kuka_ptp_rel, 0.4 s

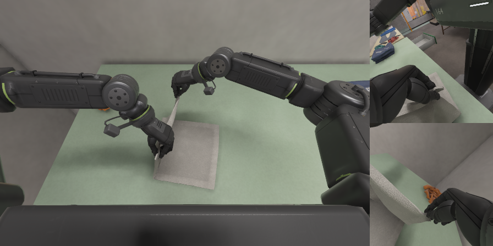R joints 75 33 -80 98 90 -46 -17, 514 26 1000, 5 19 -98, 24 95 20, 0, tips 12 41 103, 19 44 106, 2 41 105, -10 38 102, -23 40 91. L joints 94 49 -102 132 111 -57 -18, 280 74 1000, -28 16 -95, 16 98 12, 2, tips 14 -29 106, 18 -43 106, 4 -43 106, -11 -39 103, -23 -40 92. Torso joints 755. Base. Head 0 57. Camera 124 1 1411, 54 0 -84, 0 -100 0

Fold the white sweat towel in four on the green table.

R: PTP_REL {A1 -7.42, A2 7.29, A3 3.83, A4 1.86, A5 7.73, A6 3.07, A7 -14.55}
L: PTP_REL {A1 -0.83, A2 -13.58, A3 -1.90, A4 -4.61, A5 -5.43, A6 -0.18, A7 8.95}
L: GRIP(0.0)
